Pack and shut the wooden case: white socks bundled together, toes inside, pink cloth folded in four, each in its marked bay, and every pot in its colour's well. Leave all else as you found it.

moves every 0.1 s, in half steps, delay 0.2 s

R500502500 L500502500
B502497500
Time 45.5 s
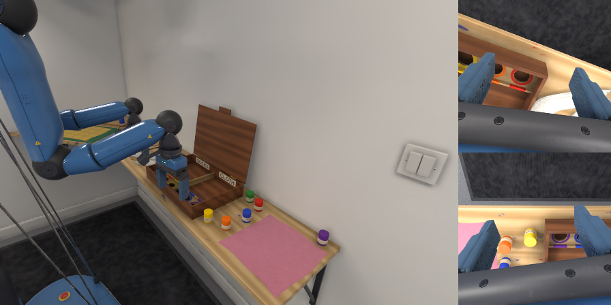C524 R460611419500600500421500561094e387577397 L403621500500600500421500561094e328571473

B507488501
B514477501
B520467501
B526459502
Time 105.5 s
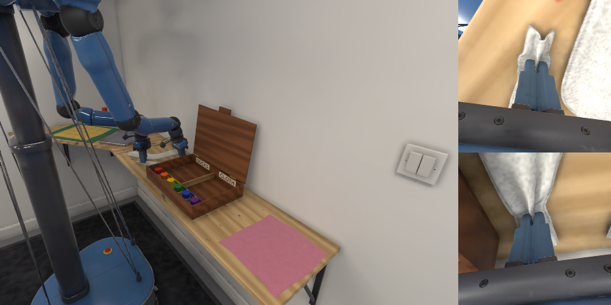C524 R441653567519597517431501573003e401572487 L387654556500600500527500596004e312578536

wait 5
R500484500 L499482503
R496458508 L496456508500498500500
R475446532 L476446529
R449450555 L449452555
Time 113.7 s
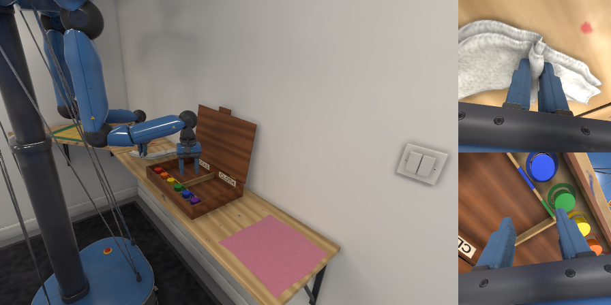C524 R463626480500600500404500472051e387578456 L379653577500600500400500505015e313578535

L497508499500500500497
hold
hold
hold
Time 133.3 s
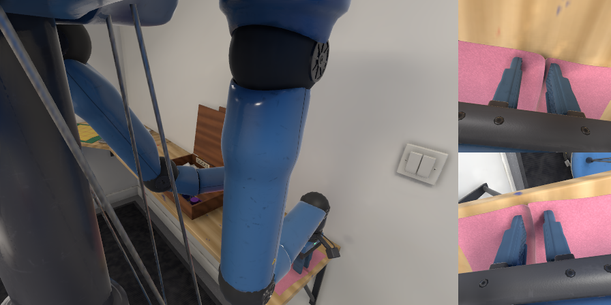C524 R564654389501600500423500436025e514592327 L529654430500600500577500564025e458582396

hold
R501510502500500500504 L500512500500500500493
R501510502500500500493
L498512501498500501496
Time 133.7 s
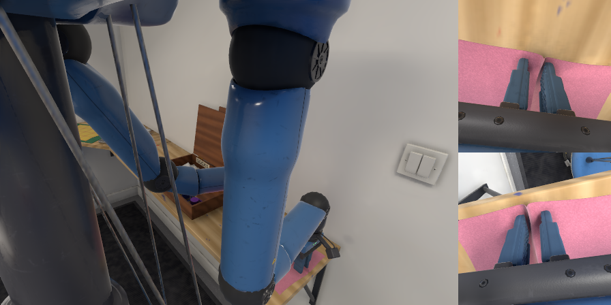C524 R564654389501600500423500436018e514592327 L529654430500600500577500564013e458582396

hold
R500510500501500502504 L498512501500500500497
R502510499501500502496
L498512501500500500497
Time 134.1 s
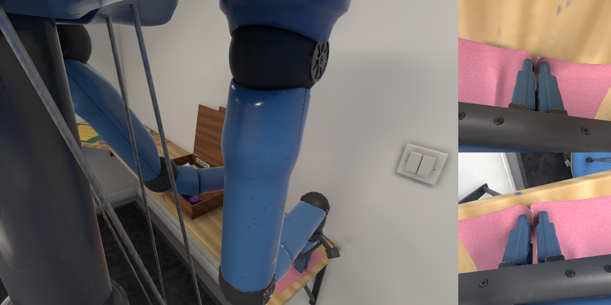C524 R564654389500600500423500436013e514592327 L529654430500600500577500564002e458582396

R500510500500500500496
hold
R502510499500500500497 L498512501498500501504
hold
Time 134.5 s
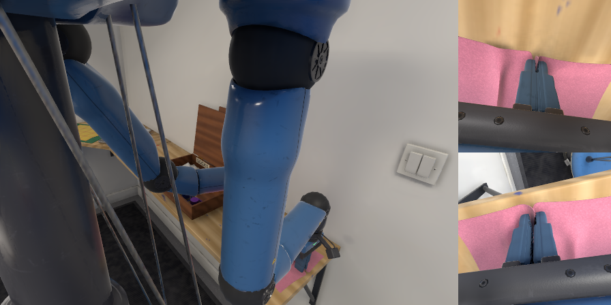C524 R564654389500600500423500436007e514592327 L529654430501600500577499564002e457582396

hold
hold
R502510499500500500497
hold
hold
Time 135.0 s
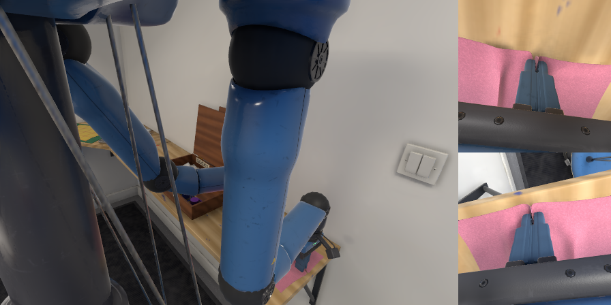C524 R564654389500600500423500436002e514592327 L529654430501600500577500564002e458582396

R502510499500500500504
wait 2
R500484500 L498484501
R499456498 L498456501
R499428496 L500428500
R494412496 L500412500
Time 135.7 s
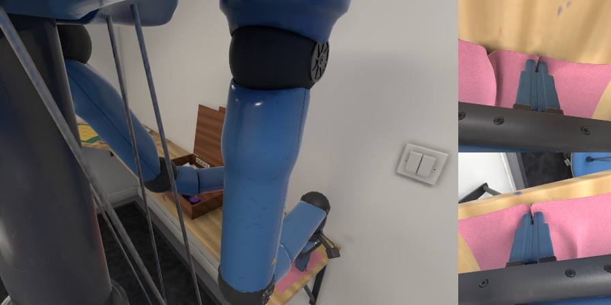C524 R564651389501600501423501436002e513592326 L528651430501600500577500564002e456583395

R493406498500504500500 L504406505502504499500
R493408504501510497500 L510408518501510497500
R489420518508524491500 L527420542503524495500
R483436531514540485500 L545436565506538492500
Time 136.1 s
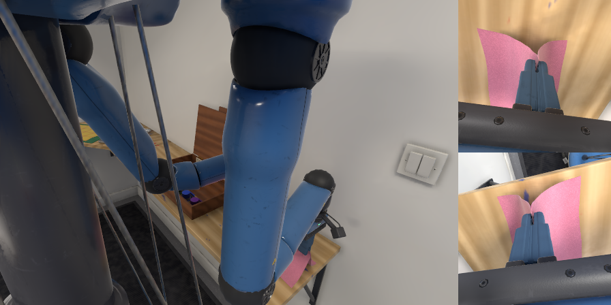C524 R563631389501600501421502438002e514592328 L529631431502600501578498562002e457582396

R475464540512550485500 L558462580508548487500
R470490542507552489500 L557490582507552483500
R457522529503538489500 L525522557507540483500
R446550510500522487500 L487550525506522481500
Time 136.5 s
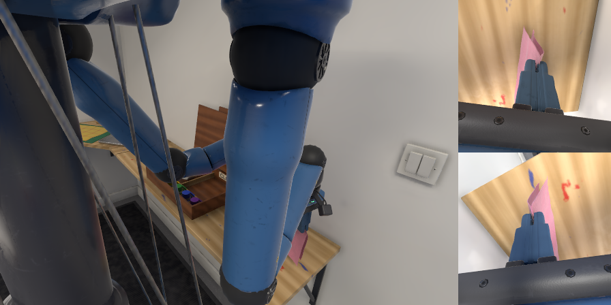C524 R558619396513599507407515466002e515592328 L540619445510599503593490535002e466574406

R441562494501510485500 L458564501506510481500
R441564486505502484500 L446564489506502481500
R442564484505500484500 L442562486506500479500
R442562486504500482500 L443562487506500479500
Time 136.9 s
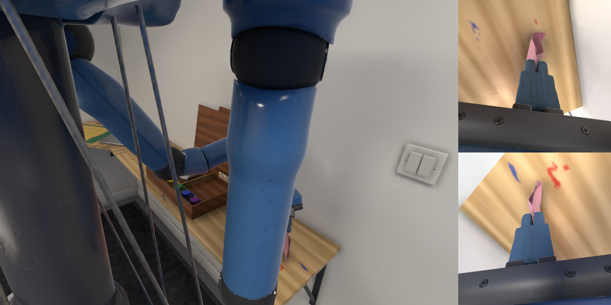C524 R547630398525597505405525481002e513591318 L536630451524597504595476519002e454582402

R446558489504498482500 L443560487504500482500
R446554489503498484500 L446556489502500482500
R447548488504500486500 L448548490503500484500
R452542489503500489500 L450540489503500489500
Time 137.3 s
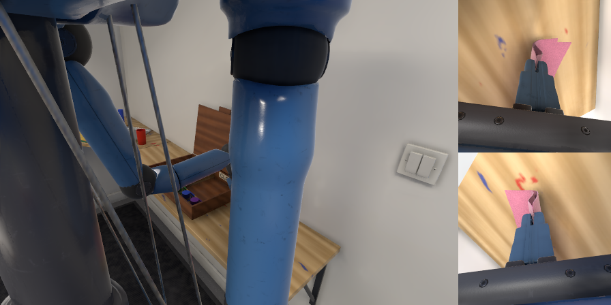C524 R534642395539592508410539482002e518590311 L523642447538592507590461518002e437589392

R456534489502500493500 L456532489501498491500
R463528491502500493522 L466528492502498493522
R482518496 L482518496503500495500
R496508499
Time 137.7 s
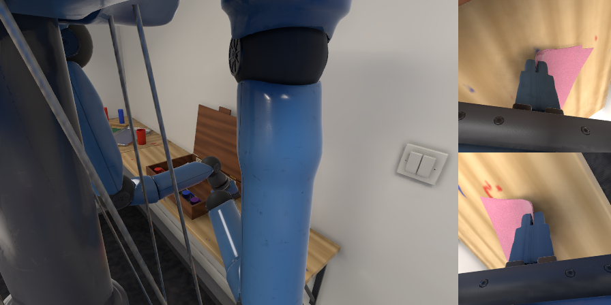C524 R523650393547588510414548483002e523590312 L513650445546588509586453519002e427592385

R500502500
hold
hold
hold
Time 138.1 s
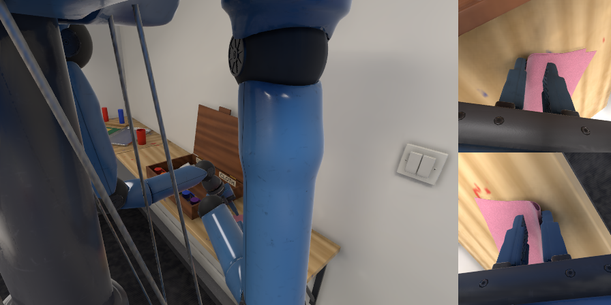C524 R522652393548587510414549483024e523590313 L511652445547587510586452518024e426592384

hold
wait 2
R498504501
hold
hold
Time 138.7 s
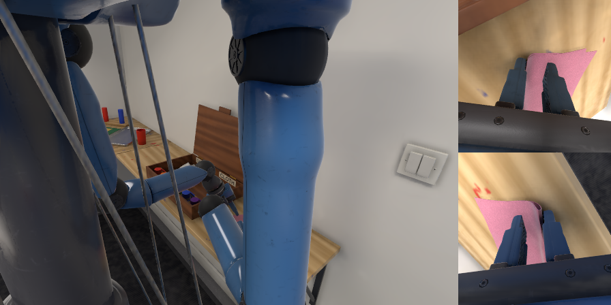C524 R522652392547587510414549483024e523590313 L511652445547588510586452518024e426592384

hold
R501476504498496501500 L499478498496496501500
R508454510492490503500 L497456492492490503500
R520464523484472508500 L499462479484472508500
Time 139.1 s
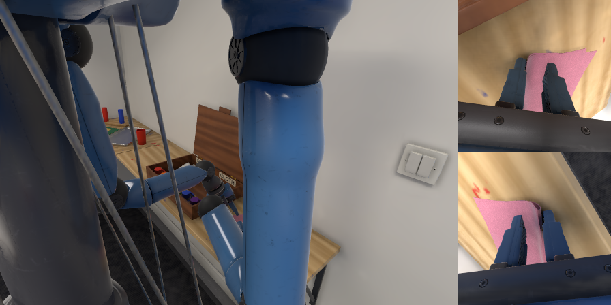C524 R522649393547588510414548481024e523590313 L511649445547588509586452520024e426592384

R534480537475452513528 L499480465475452513528
R541488547471440514500 L499490460471442514500
R542494549471436514500 L499496458472438516500
R542496549473436515500 L501496458474436517500
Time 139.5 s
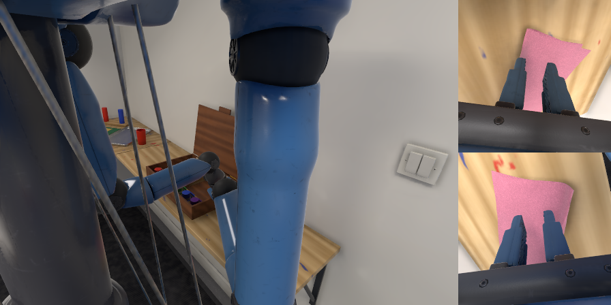C524 R529643400536593508423535447030e518591316 L511643438537593508577465553024e427592384

R542496549478434516500 L499498458476434516500
R542496549480434517500 L499496458479434518500
R539496548482434516500 L499496458481434519500
R541496547485432518500 L498496456483432518500
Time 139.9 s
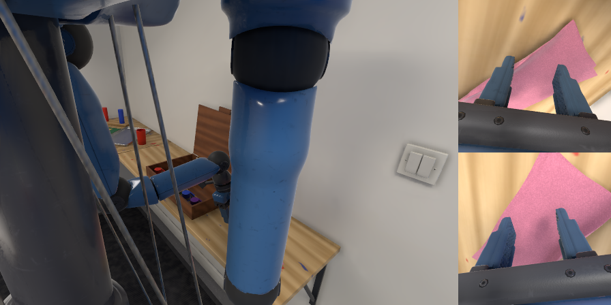C524 R538642411520598505456513411052e516592330 L510642429521598505543486589052e430591384

R539498546487432519500 L501500460485434520500
R520516542491438518500 L516518465489440518500
R502536531494448515500 L529536473494448515500
R486542515499470509500 L531542485497468509500
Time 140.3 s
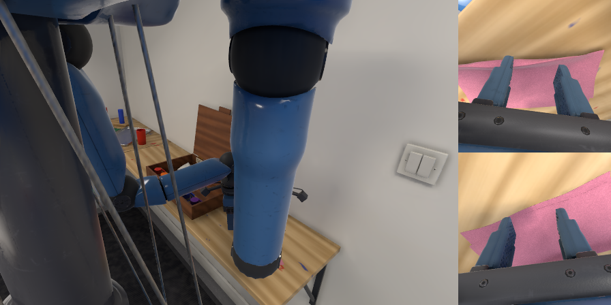C524 R545643422504600501504501400052e520591345 L512642420505600502496499600052e436590386

R477538501501490502500 L527538497
R482524496 L515524501
hold
hold
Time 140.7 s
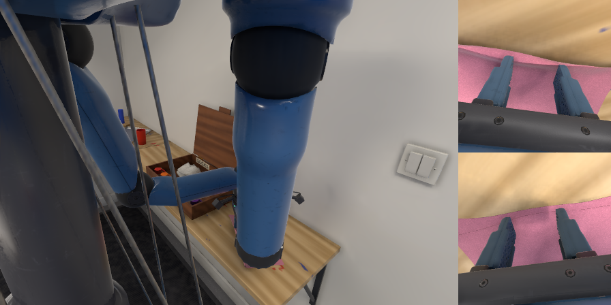C524 R542650423500600500518500402052e521591346 L517650418500600501482499598052e443588388

hold
R503514501 L503512501498500501500
R503524501 L503522501
R502524499 L501524502
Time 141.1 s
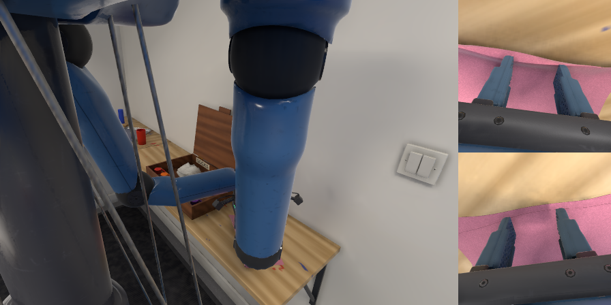C524 R542651423500600500518500402052e520591346 L517651419500600500482500598052e444588388

R500520500 L498522501
R500514500 L497518499
L500508500
hold
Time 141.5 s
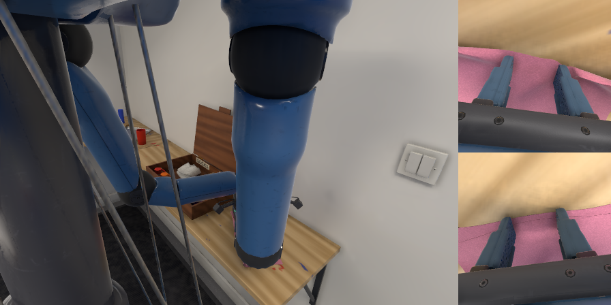C524 R542654423500600500518500402052e521591347 L517654419500600500482500598052e444588388

hold
R500510500500502500493 L500508500498500501493
hold
hold
R500510500501500502504 L500508500500502500504
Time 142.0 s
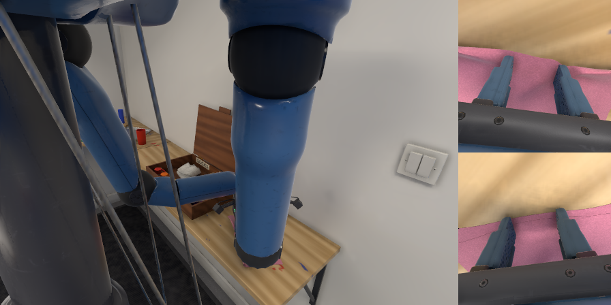C524 R542654423500600500517500401052e521591347 L517654419500600500482500598052e444588388

L500508500500502500504
R500510500500500500493 L500508500498500501504
hold
hold
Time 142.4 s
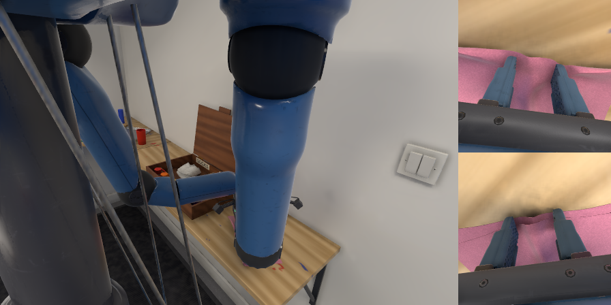C524 R542654423500600500517500401046e521591347 L517654419500600500483500599046e444588388

R500510500500500500504
L500508500500500500504
R499510498500500500493
L497508499498500501504
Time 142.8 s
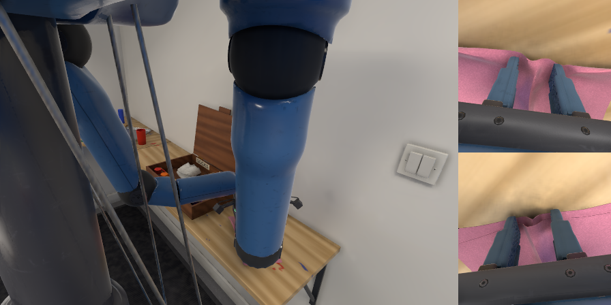C524 R542654423500600500517500401039e521591347 L517654419500600500483500598035e444588388

hold
R499510498500500500504 L498508501500500500504
R500510500500500500493
L499508498498500501504
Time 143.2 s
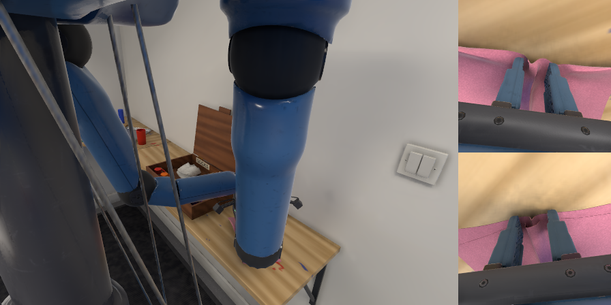C524 R542654423500600500517500401033e521591347 L517654419500600500483500598024e444588388

hold
R499510498500500500504 L498508501500500500504
R499510498500500500493
L499508498499500503504
